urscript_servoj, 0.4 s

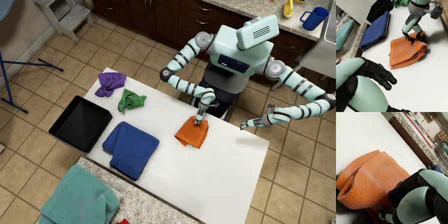R joints 79 41 -70 119 67 -115 128, 514 -44 831, 14 -1 -99, 99 0 14, 7, tips 13 29 105, 17 49 106, 3 49 105. L joints 78 91 -48 120 126 -69 14, 475 218 985, 0 0 -100, -57 82 0, 45, tips 12 -11 104, 18 -68 105, 4 -67 105. Torso joints 158. Base. Camera 972 -49 2014, -34 -16 -93, -45 89 1
servoj([1.3763, 0.7206, -1.2180, 2.0799, 1.1626, -2.0005, 2.2369]) # right
rq_move(232) # right
set_thumb([0.013, 0.029, 0.105]) # right
set_index([0.017, 0.049, 0.106]) # right
set_middle([0.003, 0.049, 0.105]) # right
servoj([1.3659, 1.5886, -0.8417, 2.1026, 2.1978, -1.2074, 0.2449]) # left
rq_move(114) # left
set_thumb([0.012, -0.011, 0.104]) # left
set_index([0.018, -0.068, 0.105]) # left
set_middle([0.004, -0.067, 0.105]) # left
set_torso([0.158])
set_base([0.000, 0.000, 0.0000])

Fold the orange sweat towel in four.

servoj([1.5020, 0.7665, -1.1275, 2.0250, 1.4174, -1.9985, 2.1545]) # right
rq_move(253) # right
set_thumb([0.018, 0.068, 0.081]) # right
set_index([0.016, 0.022, 0.091]) # right
set_middle([0.004, 0.035, 0.098]) # right
servoj([1.3638, 1.5884, -0.8425, 2.1033, 2.1955, -1.2054, 0.2441]) # left
set_thumb([0.013, -0.010, 0.105]) # left
set_index([0.018, -0.068, 0.106]) # left
set_middle([0.004, -0.068, 0.105]) # left
set_base([0.000, 0.000, 0.0001])
